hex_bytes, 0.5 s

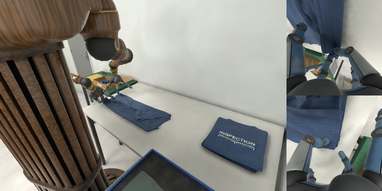R -318 636 1342, 2 100 -7, -22 7 97, 52, tips 0 -36 179, 146 0 158, 0 36 179, -145 0 159. L -445 647 1199, 18 86 49, -3 50 -87, 0, tips 0 10 178, 116 0 177, -1 -9 180, -115 0 177. Base. Camera 694, -4 47 88, 100 8 0

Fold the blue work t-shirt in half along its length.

8937E69117FF7FA866BBC800800800800800800800800800800800800800800800800800800FFF800800800800800800800800800800800800800800800
